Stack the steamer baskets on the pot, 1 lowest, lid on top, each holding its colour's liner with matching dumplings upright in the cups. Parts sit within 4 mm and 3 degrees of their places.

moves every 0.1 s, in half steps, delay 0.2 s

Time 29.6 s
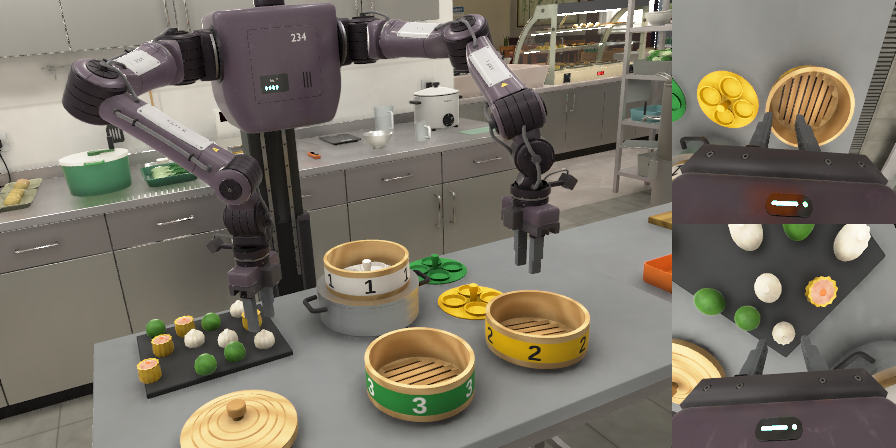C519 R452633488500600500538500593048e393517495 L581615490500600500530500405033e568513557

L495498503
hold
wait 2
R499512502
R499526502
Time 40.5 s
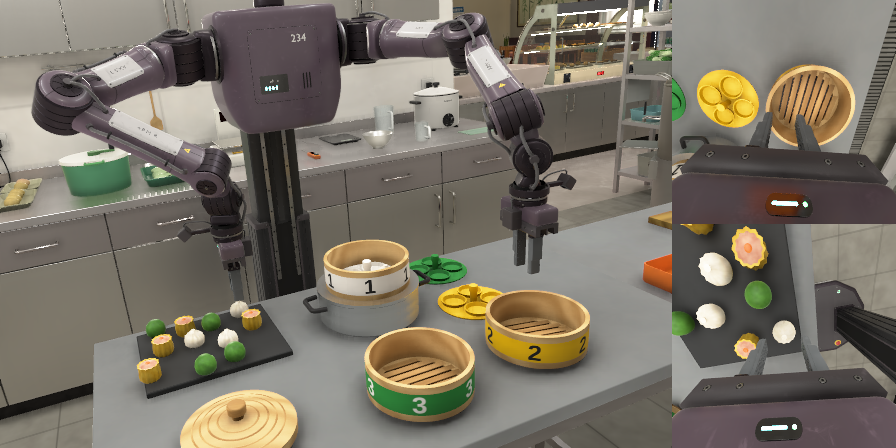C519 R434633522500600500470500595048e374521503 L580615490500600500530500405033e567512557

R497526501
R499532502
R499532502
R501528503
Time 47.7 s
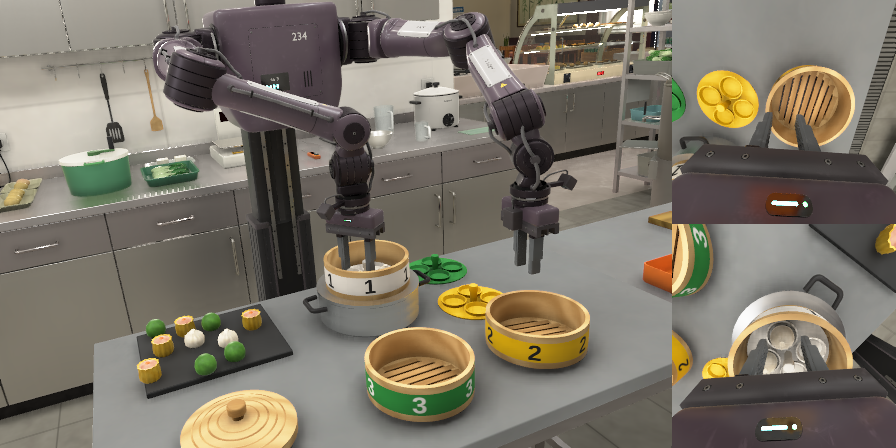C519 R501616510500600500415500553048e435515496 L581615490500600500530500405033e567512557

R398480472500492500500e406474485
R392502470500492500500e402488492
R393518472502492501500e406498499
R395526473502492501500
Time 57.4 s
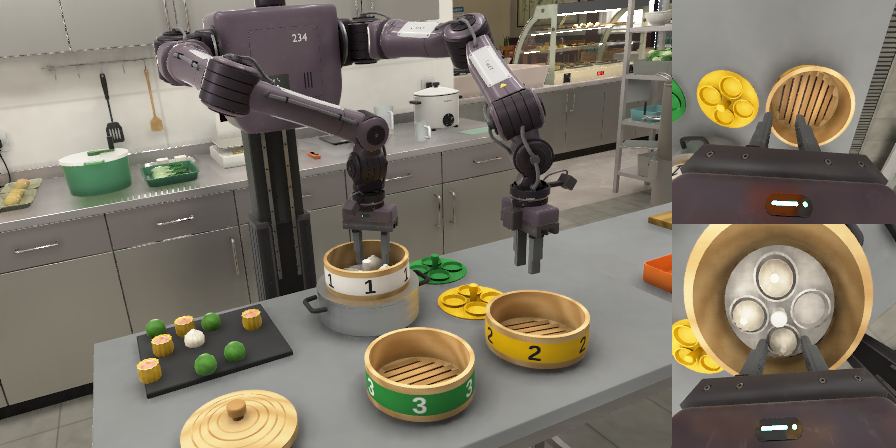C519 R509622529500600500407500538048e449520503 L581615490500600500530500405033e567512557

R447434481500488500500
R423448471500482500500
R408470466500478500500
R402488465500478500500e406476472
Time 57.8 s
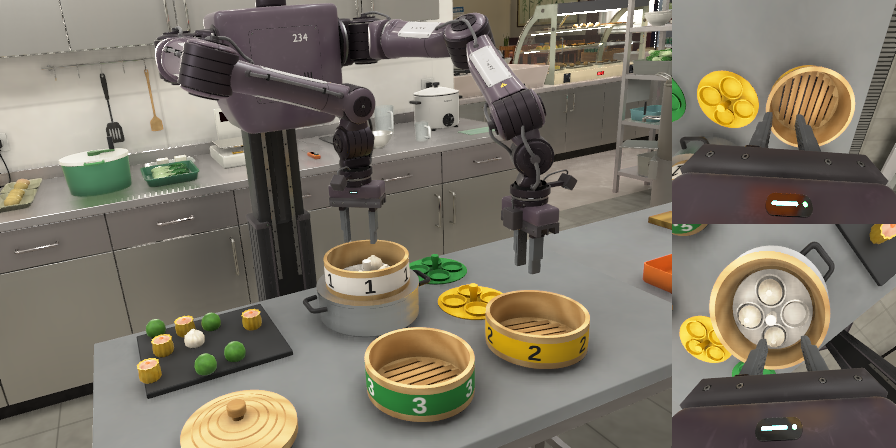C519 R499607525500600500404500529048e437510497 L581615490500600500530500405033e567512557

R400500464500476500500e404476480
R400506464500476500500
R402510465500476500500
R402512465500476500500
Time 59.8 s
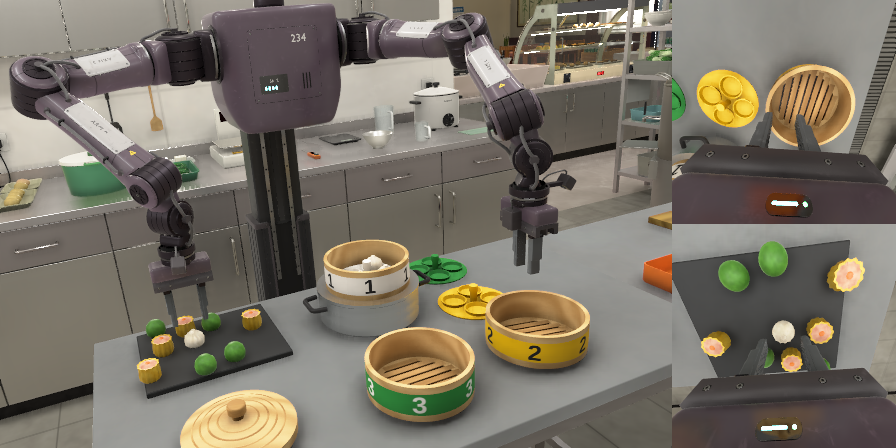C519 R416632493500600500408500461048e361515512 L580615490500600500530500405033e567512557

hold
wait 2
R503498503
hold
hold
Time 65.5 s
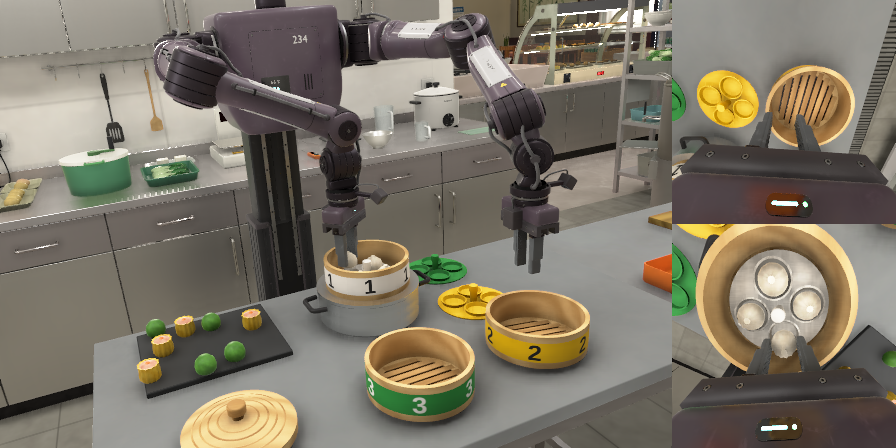C519 R496620523500600500454500411036e437516497 L581615490500600500530500405033e568512558

R497510501500500500512
hold
hold
hold
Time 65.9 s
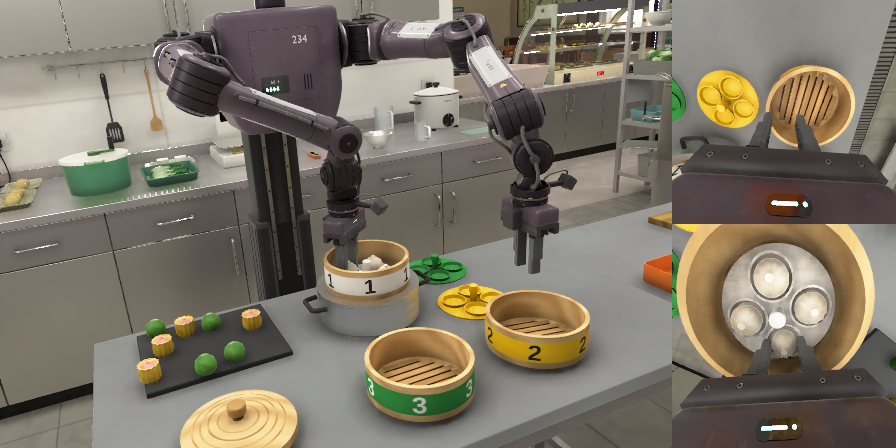C519 R496625524500600500454500411036e437519497 L581615490500600500530500405033e568512558

hold
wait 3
R496500501
hold
R496498501
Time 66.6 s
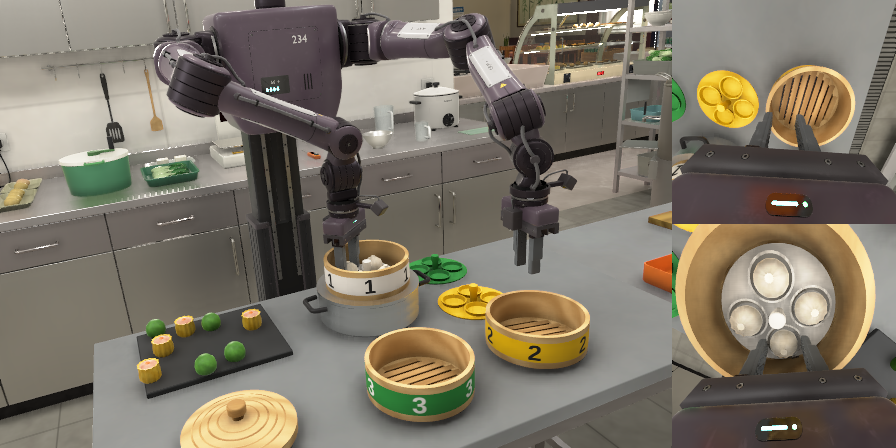C519 R496625524500600500454500411048e437519497 L581615490500600500530500405033e568512557

hold
hold
L493508508501502498500
L486520517501504498500
L481534526500506500500
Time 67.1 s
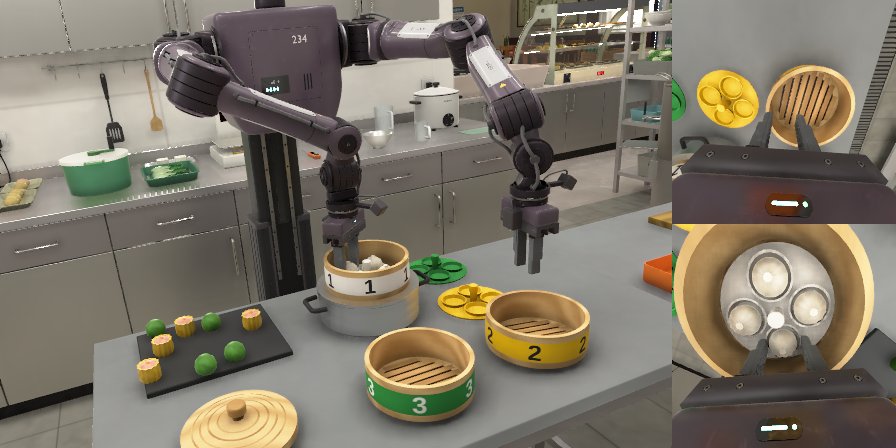C519 R496625523500600500454500411048e437519497 L581615490500600500530500405033e568513558

L478542529500510500500
L481540526500508500500
L484528518500506500500
L490518512
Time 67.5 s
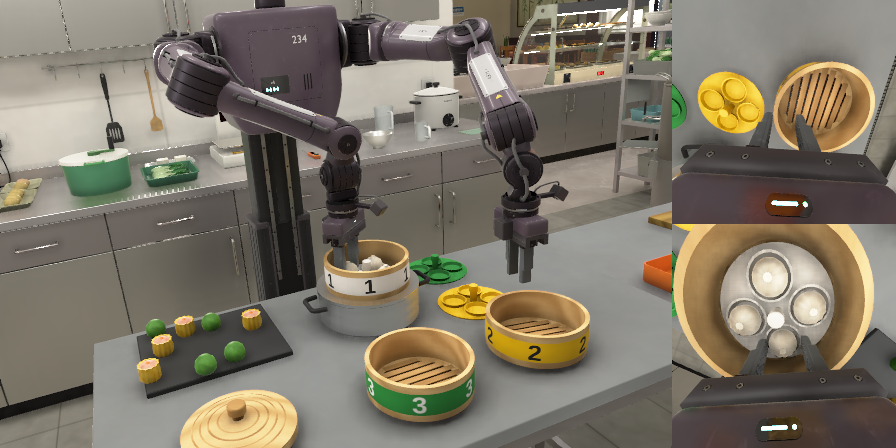C519 R496625523500600500454500411048e437519497 L577622495500600500525500403033e570515560

L494508506500502500500
L494502504
hold
hold
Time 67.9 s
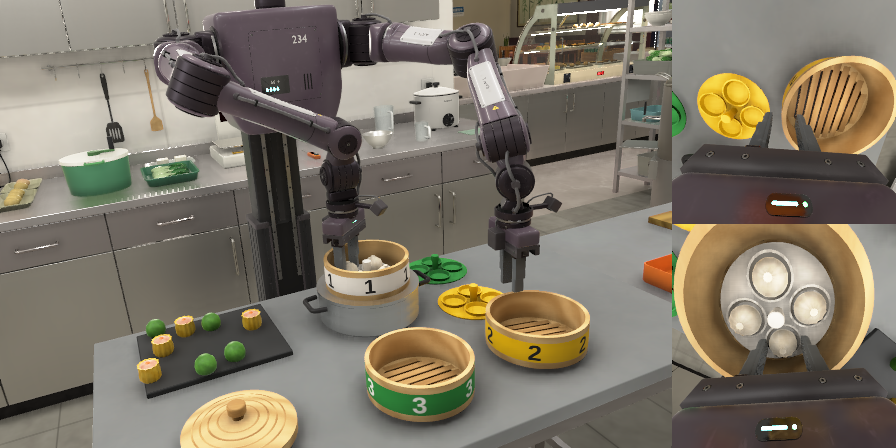C519 R496625523500600500454500411048e437519497 L576627497500600500522500403033e570517561

hold
L499514502
L499530502
R497500501 L497536501e474524481
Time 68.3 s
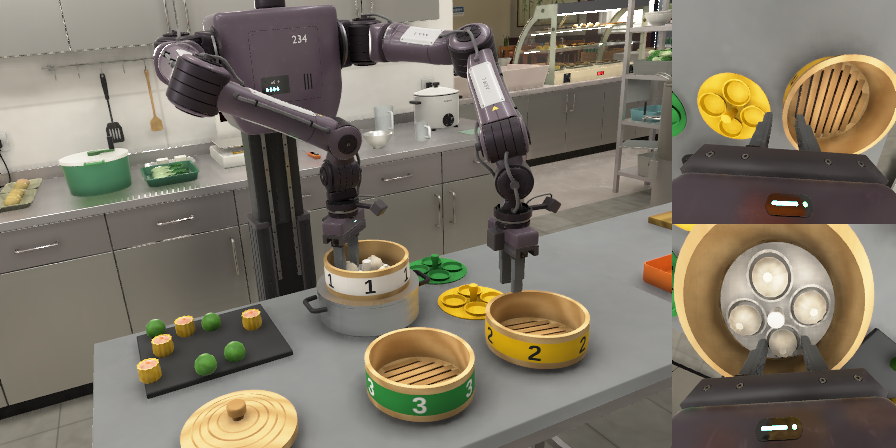C519 R496625523500600500454500411048e437519497 L576629497500600500522500402033e570518560

L497534501
L497530503
L497526503
L497512501
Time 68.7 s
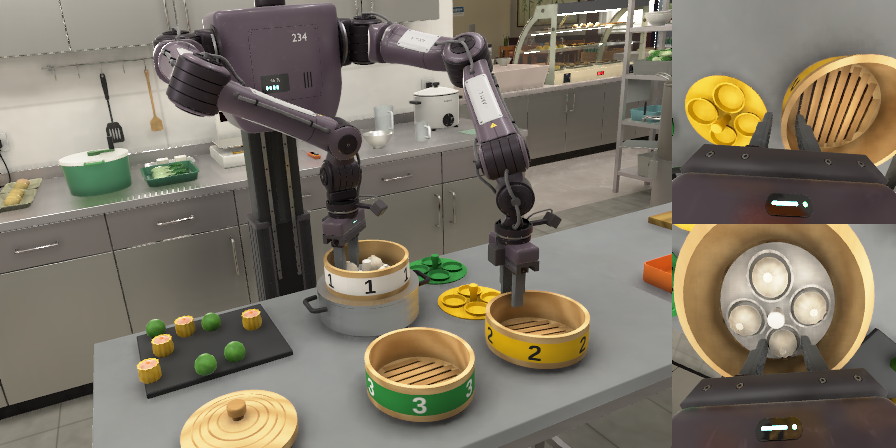C519 R496625523500600500454500411048e437518497 L576636497500600500522500402033e567522558

hold
hold
L497496501500500500467
hold
hold
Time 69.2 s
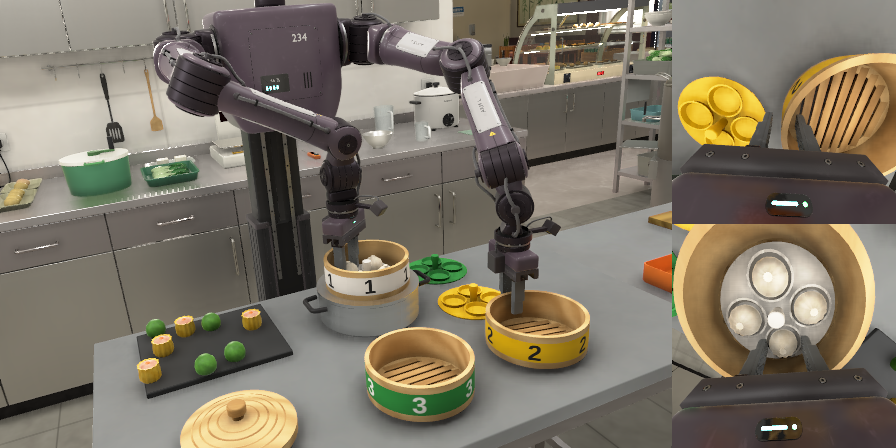C519 R496625523500600500454500411048e437518497 L576639497500600500522500402033e565525558

L497498503
hold
hold
R497496501 L497494503
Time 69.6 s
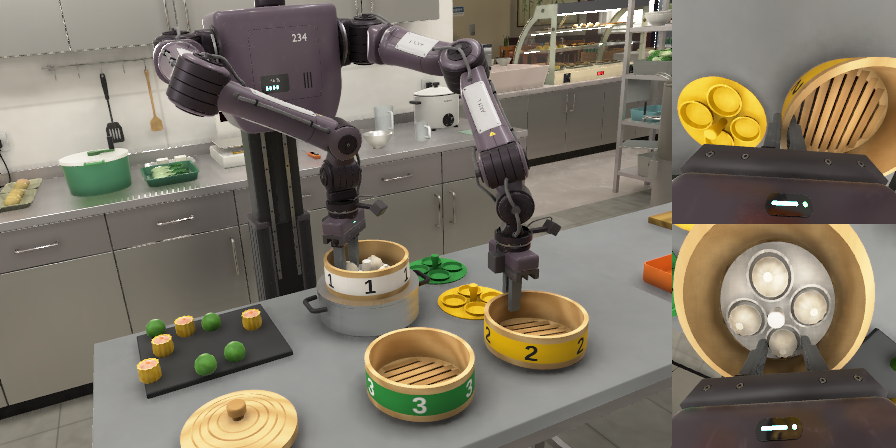C519 R496625523500600500454500411048e437518497 L576639497500600500522500402008e565525557

R497480501 L497480503
R496460501 L497460503
R487440500 L494436506498502499500
R476428497 L489418509498504499500
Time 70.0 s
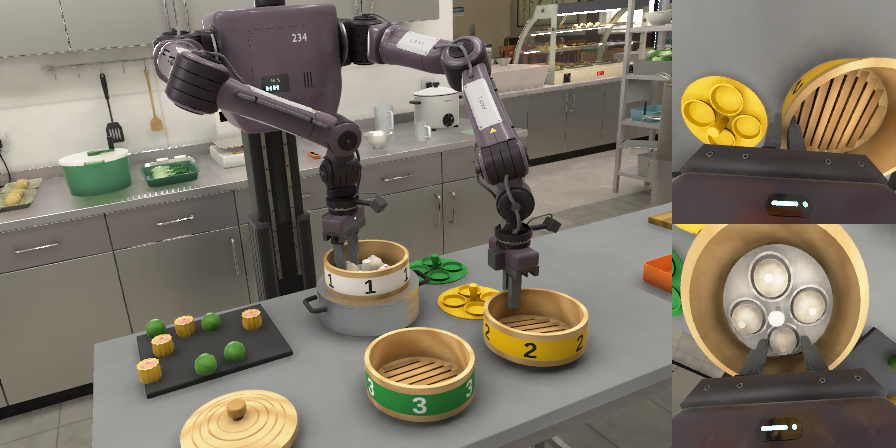C519 R496622523500600500454500411048e437517497 L576637497500600500522500402007e566524558

R447434489 L479408514500508500500
R418452480 L468406521502512501500
R401478475 L455410530501516498500e521442528
R395502475 L442418536500522500500e518444529
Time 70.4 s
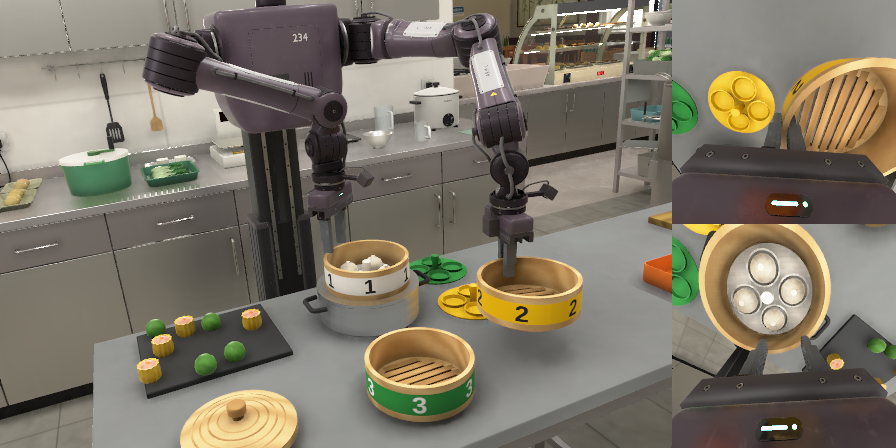C519 R488608521500600500454500411048e429509494 L573619499500600500517500402007e573512563

R397518475 L433434546502528501500
R398526476 L427450552502532501500
R401528475 L421466557500534500500
R401530475 L419478558500536500500
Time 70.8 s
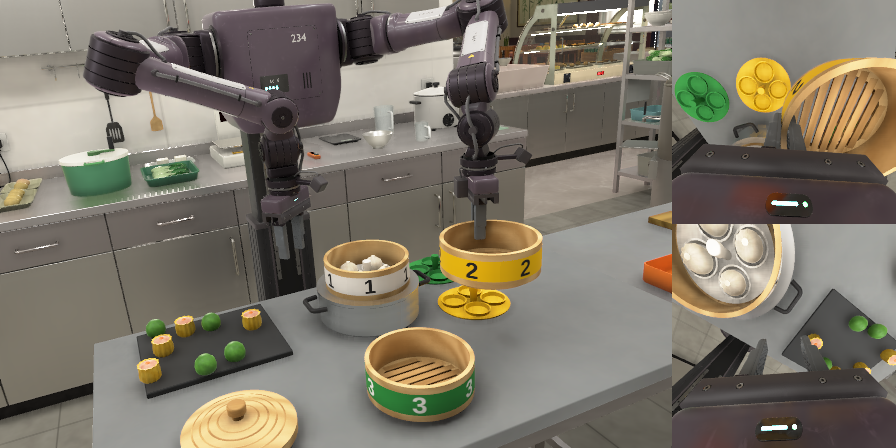C519 R465609515500600500454500411048e406506492 L560602508500600500499500400007e578500571

R400532477 L417486557500536500500
R403532475e401518540 L417490557500536500500e497488497
R411532478e412520545 L417492557499536502500e492488491
R422530481e424524547 L419496556501534503500
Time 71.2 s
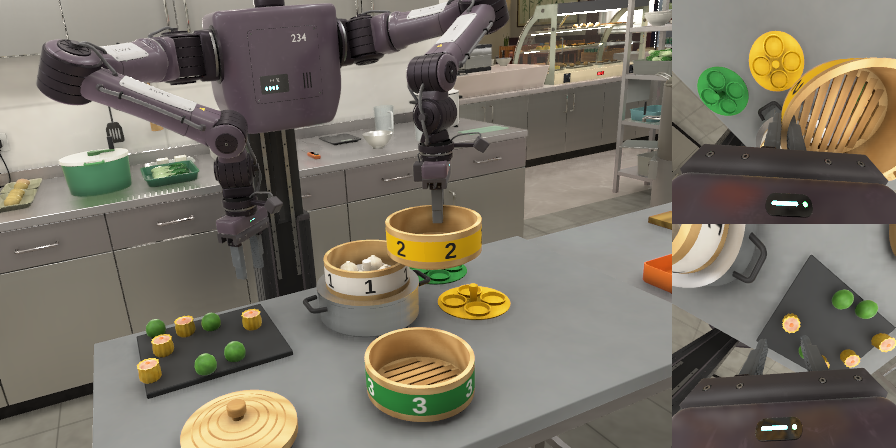C519 R440617509500600500454500411048e377510500 L540598522501600500468500405007e580496575

R438526484e442516538 L427504552502532501500
R455522490e465506524 L435510546500528500500
R477516495e486504510 L450518537499522502500
R490510497 L467522525499514502500
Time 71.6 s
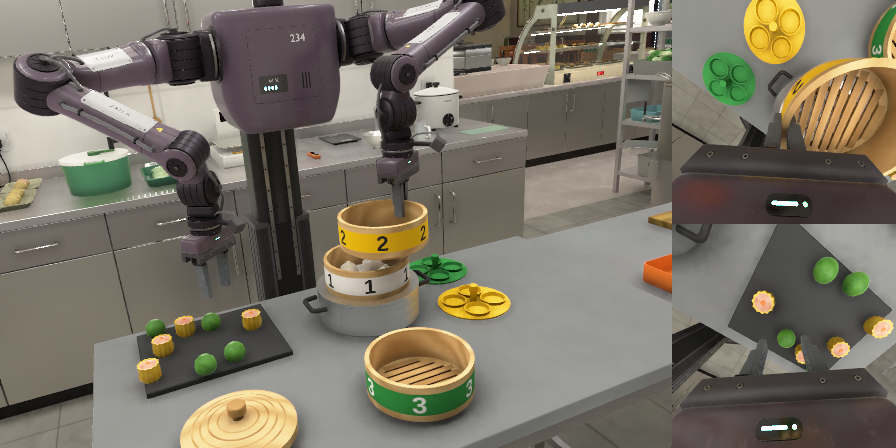C519 R427623506500600500454501411048e365513508 L525598532501600500448501415007e578495572

L485518514500508500500
L496512507
R501498504 L499506504
hold
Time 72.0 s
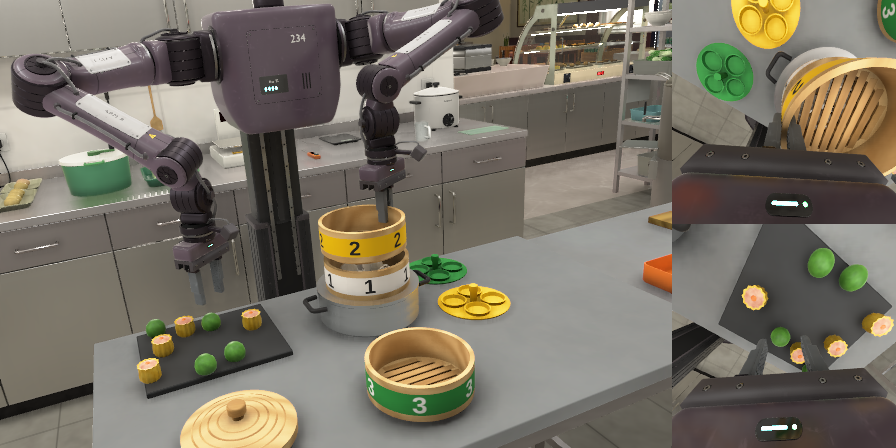C519 R424625505500600500454500411048e363513510 L518603537501600501439501421007e575498567

hold
hold
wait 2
R503498503 L504498501
hold
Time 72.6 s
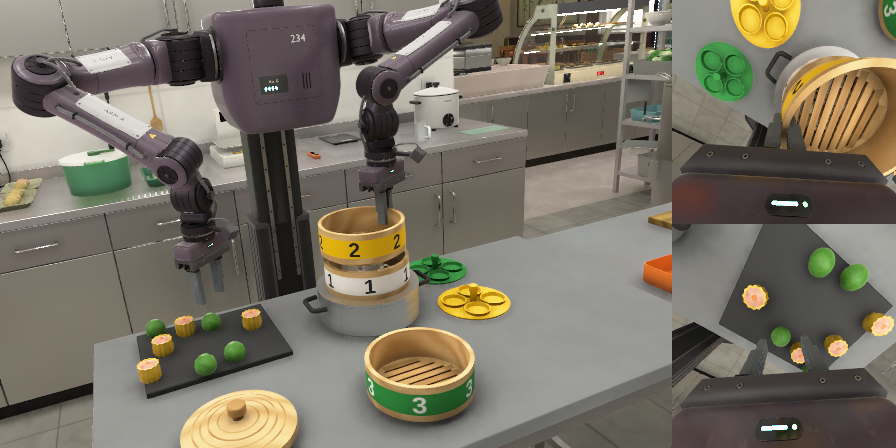C519 R424625505500600500454500411048e363514510 L518603537501600500439501420007e575498567

hold
L501500503
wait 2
L502512501
L503526499499500502500
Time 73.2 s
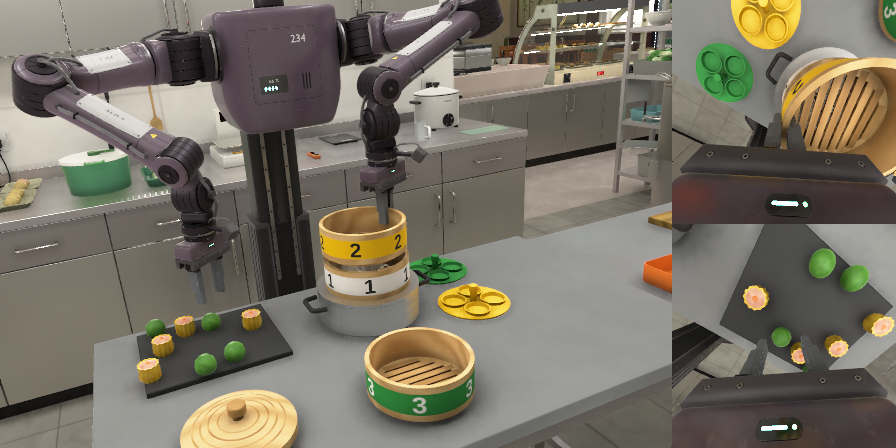C519 R425625505500600500454500411048e363514510 L518603537501600500439501420007e575498567

L502522501
L502510501498500499526
hold
hold
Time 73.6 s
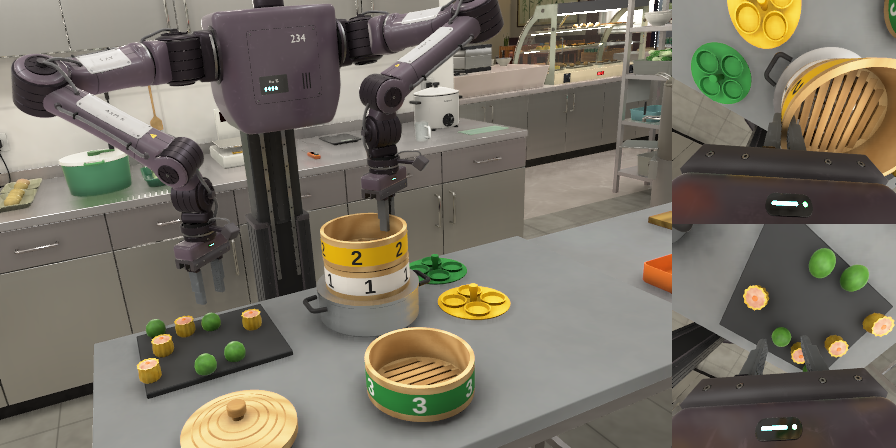C519 R425625505500600500454500411048e363514510 L519607536500600500440500420007e575501566

hold
hold
hold
hold
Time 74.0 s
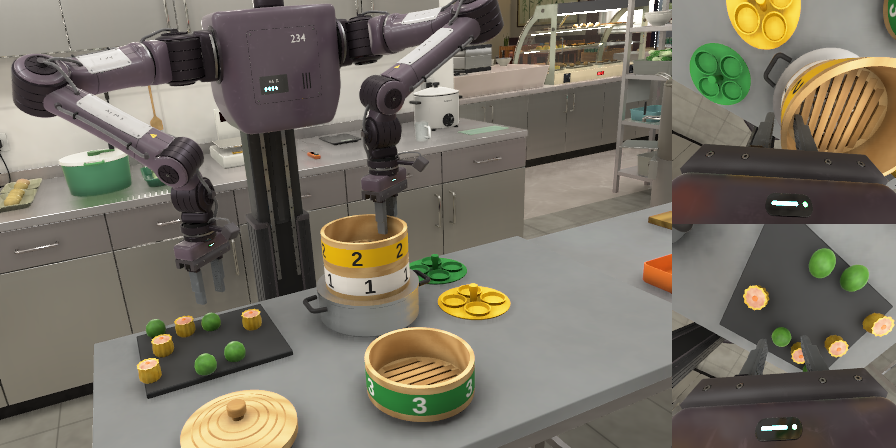C519 R425625505500600500454500411048e363514510 L519607536500600500439500420033e575501566

hold
L501482503500500500507
L504462501
L516444497
L532436493
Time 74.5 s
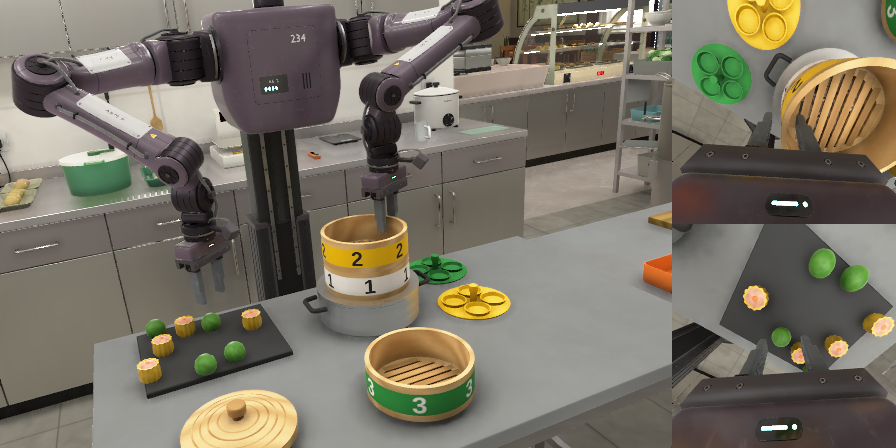C519 R425625505500600500454500411048e363514510 L519605536500600500439500420033e575500567

L557444485
L579460477e525474552
L591482470e521488545
L594504469e517500533
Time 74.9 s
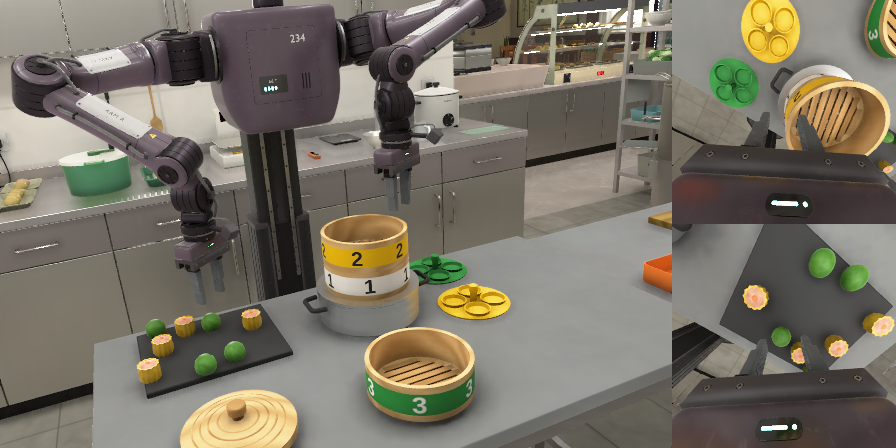C519 R424625505500600500454500411048e363514510 L528593533500600500439500420040e579493575

L591526472500500500500e511512518
L582544474e508522507
L569562480e502528492
L555576484e499538483
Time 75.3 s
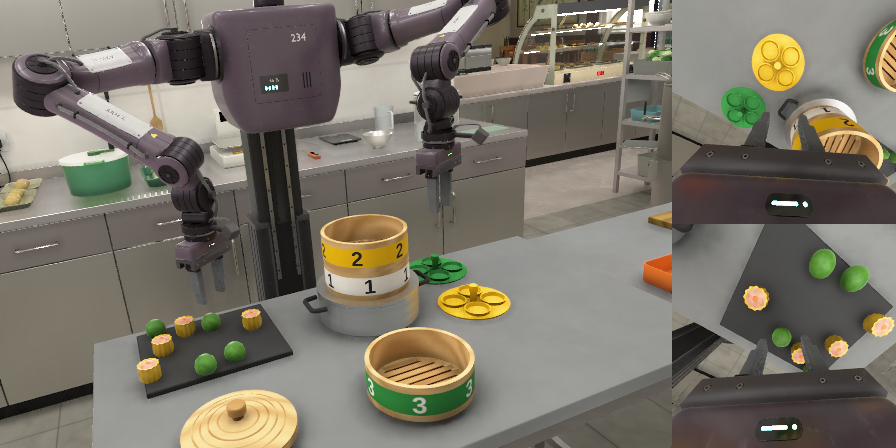C519 R425625505500600500454500411048e363513510 L549595526500600500440500420040e583493583

L540586487e497556478
L528592492e493560475
L516588497
L509578499e490552478
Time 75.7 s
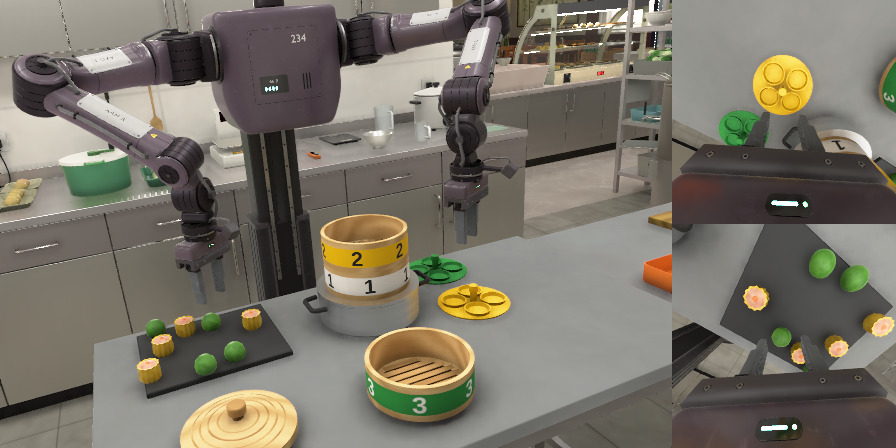C519 R425625505500600500454500411048e363514510 L561616521500600501439500420040e583505579

L504564501e492548487
L499548502e492540491
L499530502e493522489
L499514502e496510494
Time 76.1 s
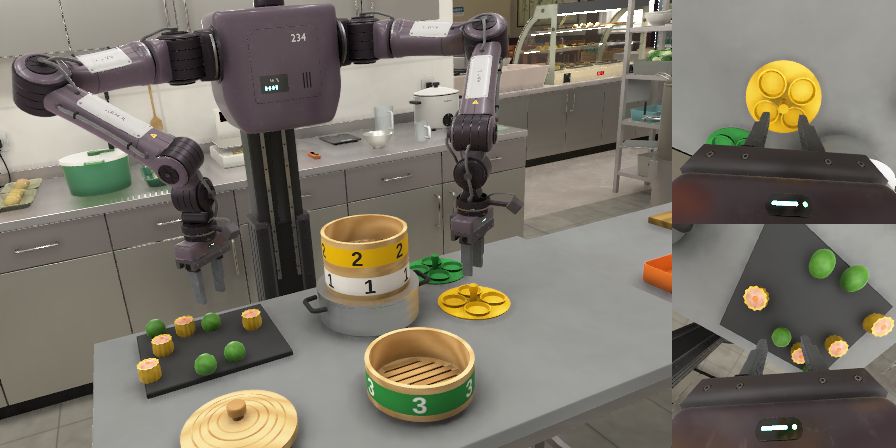C519 R425625505500600500454500411048e363513510 L562630521500600500439500420040e582513577

L500502500
hold
hold
hold
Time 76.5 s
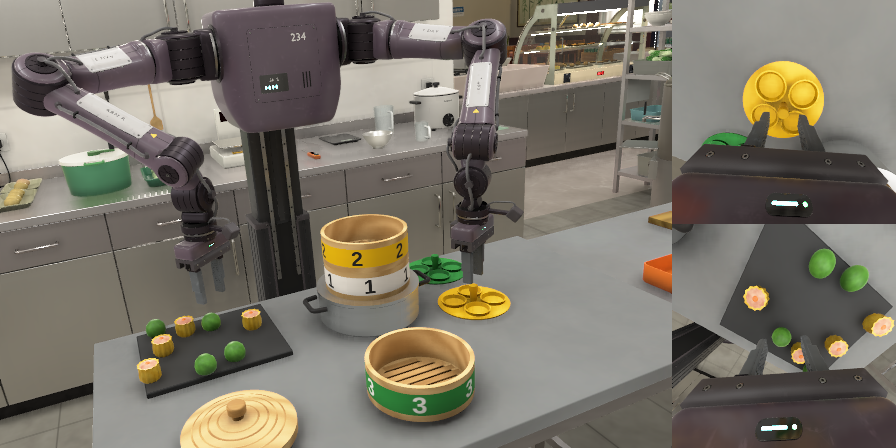C519 R425625505500600500454500411048e363513510 L562633521500600500439500420040e581516576

hold
hold
hold
L499498504
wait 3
L499514502
L499528502
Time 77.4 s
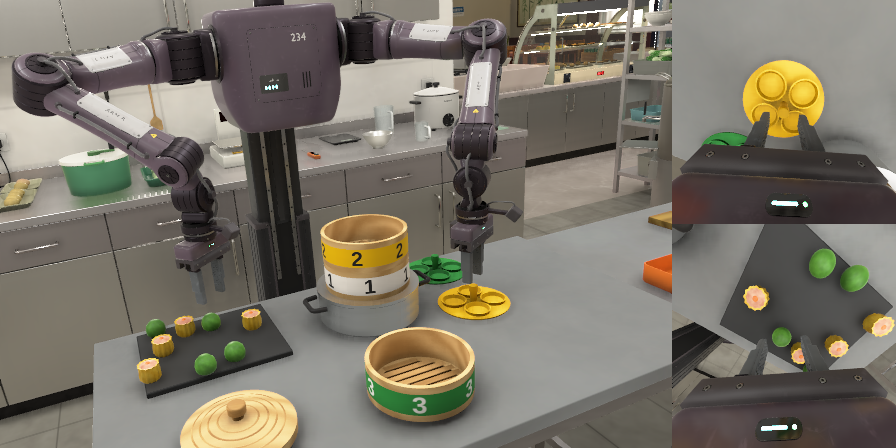C519 R425625505500600500454500411048e363513510 L562633521500600500439500420040e581516576

L499532502
L500530500
L499526502
L499522504
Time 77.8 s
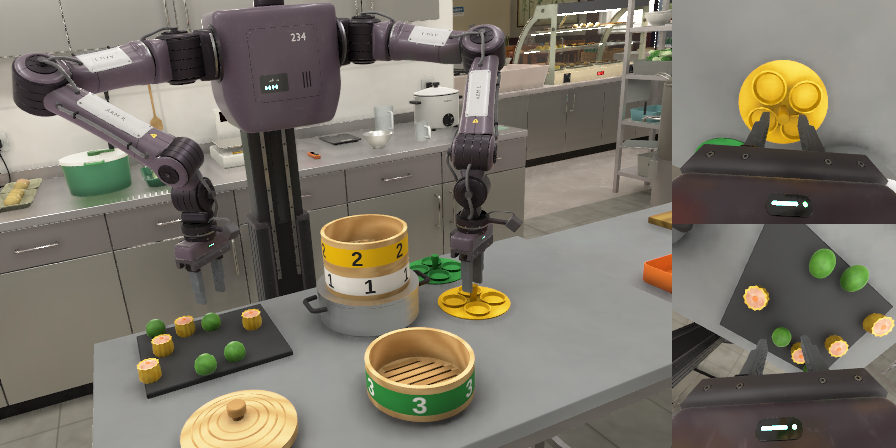C519 R425625505500600500454500411048e363513510 L562640521500600500440500420040e579520574

hold
L499502502
L499498502500500500460
hold
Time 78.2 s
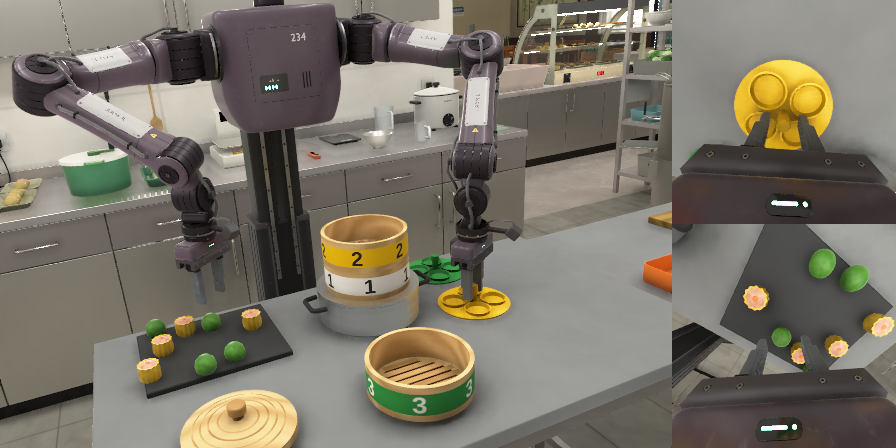C519 R425625505500600500454500411048e363513510 L562643521500600500439500420040e579522573

hold
hold
hold
hold
L499496502
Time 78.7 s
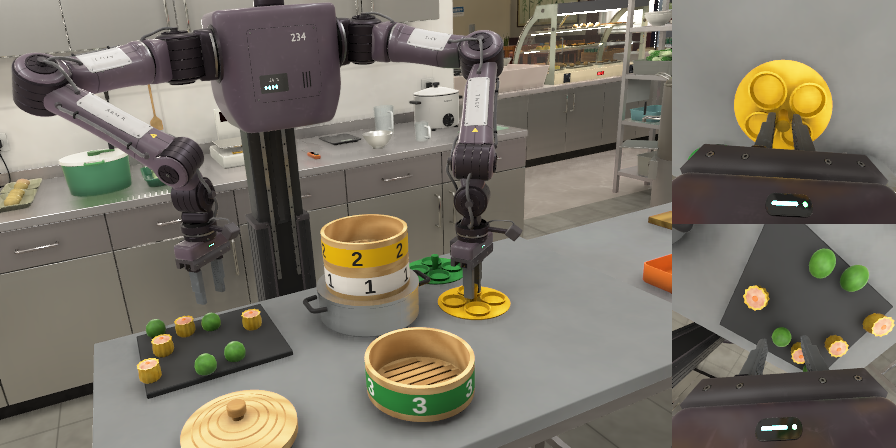C519 R425625505500600500454500411048e363513510 L562643521500600500439500420018e579522573

L499482502
L499462502
L499442502
L497424501
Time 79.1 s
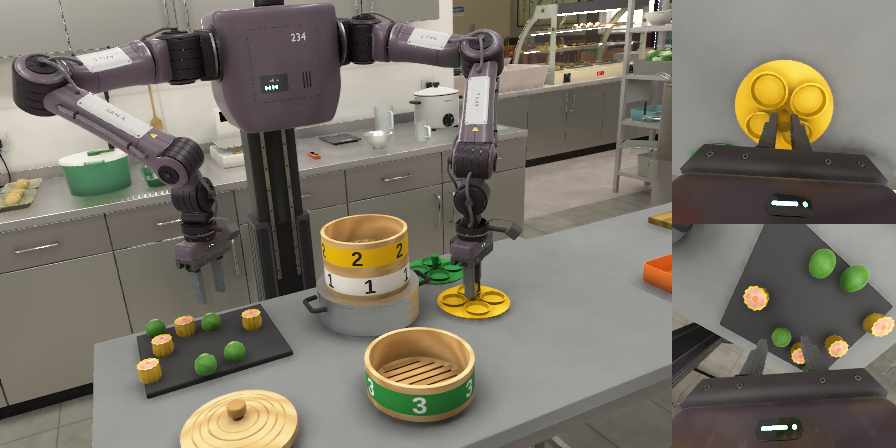C519 R425625505500600500454500411048e363513510 L562641521500600500439500420017e579521574

L495410503e513452517
L493402502500502500500e512448514
L489400501e508450515
L483400501502502501500
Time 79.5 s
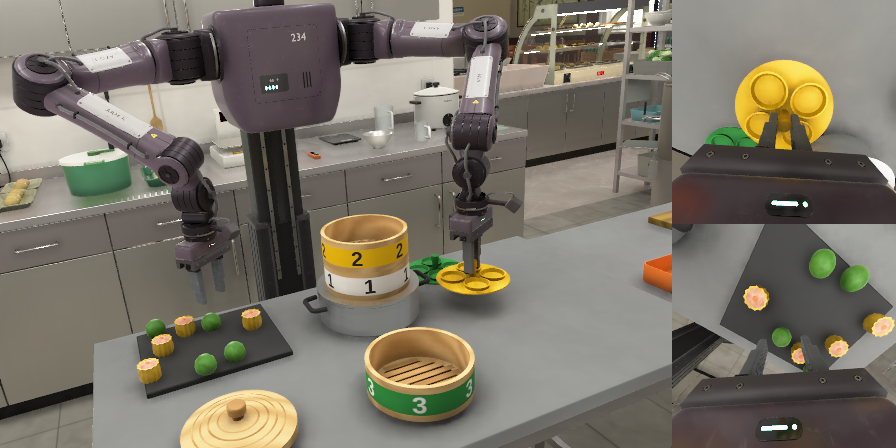C519 R425625505500600500454500411048e363513510 L562625521500600500439500420017e583512578

L479402502502504501500
L472406502500506500500
L462408500500506500500
L451414501500508500500e485452487
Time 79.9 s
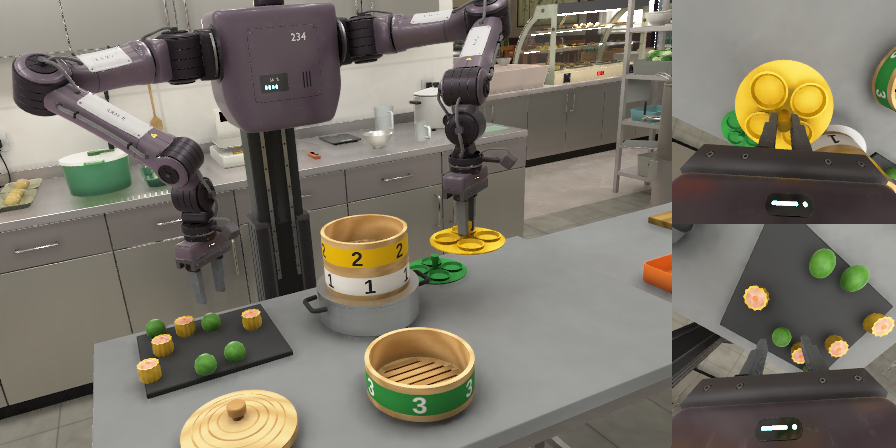C519 R425625505500600500454500411048e363513510 L558603521500600500438500422017e584502583

L433432500500512500500e477442474
L418450499500516500500e467444460
L408476498502518501500e464462449
R499500502 L403502496502518501500e464488440
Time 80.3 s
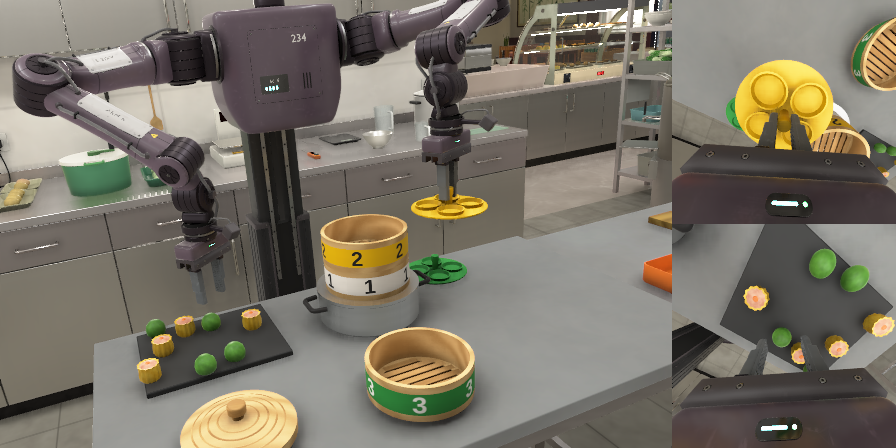C519 R425625505500600500454500411048e363513510 L545584520500600499431500427017e580488579

L403516496500518500500e460504435
L406522499499518502500e459508439
L411522501499516502500
L422522500498514499500
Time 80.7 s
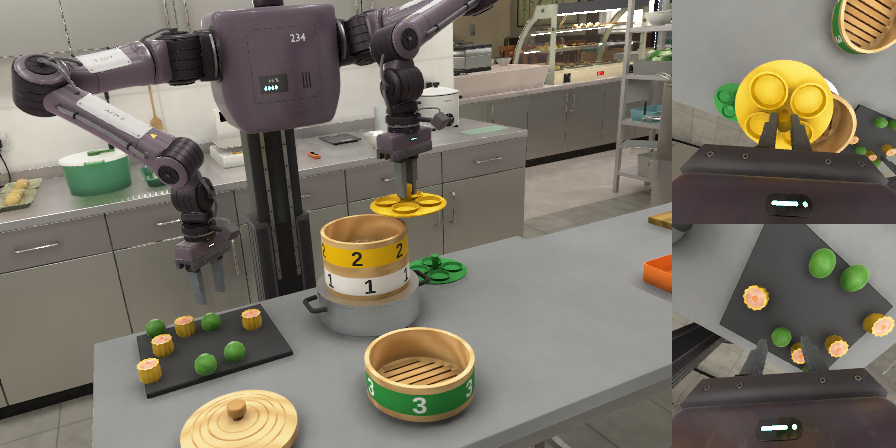C519 R425625505500600500454500411048e363513510 L526584520501600500423501436017e573487569

L441520500498510499500
L458516501499508502500
L476512503
L491510503500502500500
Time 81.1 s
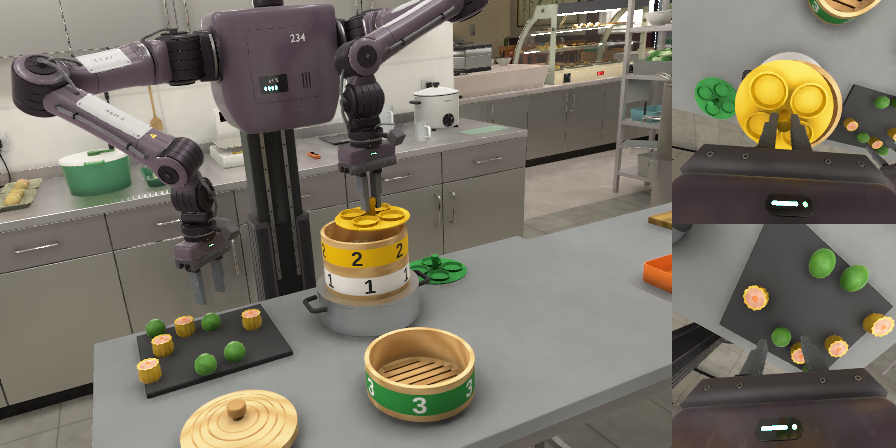C519 R425625505500600500454500411048e363513510 L509589519501600500417501445017e564489557

hold
hold
hold
hold
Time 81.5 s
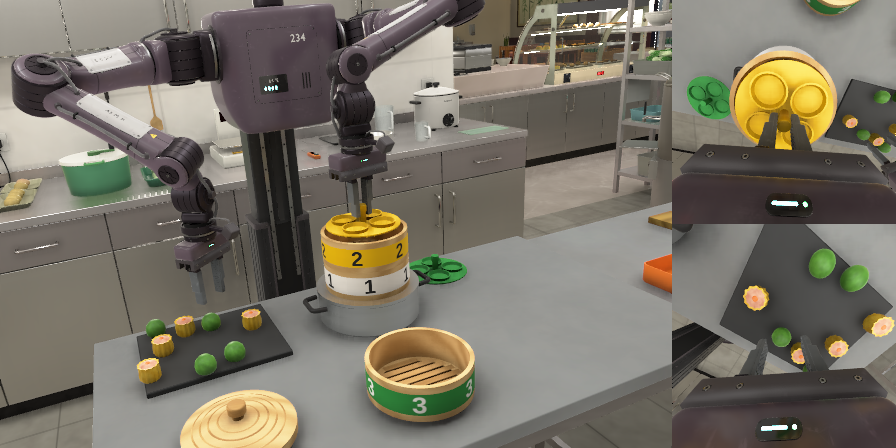C519 R425625505500600500454500411048e363513510 L505591519500600500415500447017e562491555

hold
hold
L503500503
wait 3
L501514504
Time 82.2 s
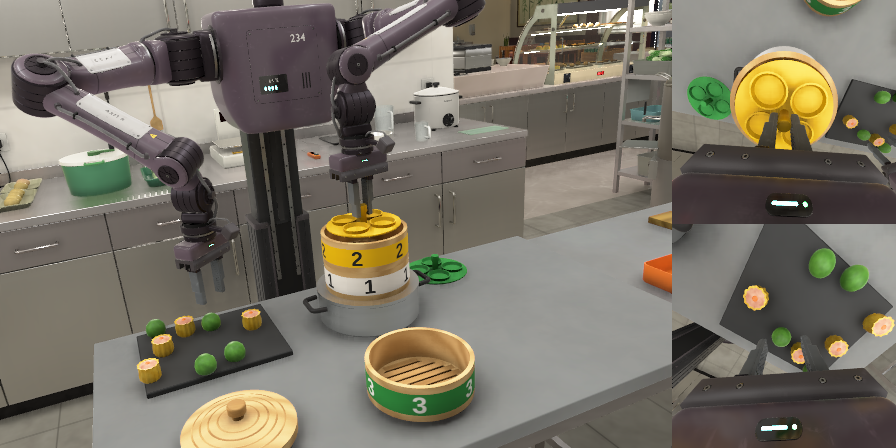C519 R425625505500600500454500411048e363513510 L505592519500600500415500447017e562491555

L500532506
L500548506
L500556506
L500550506e495524490
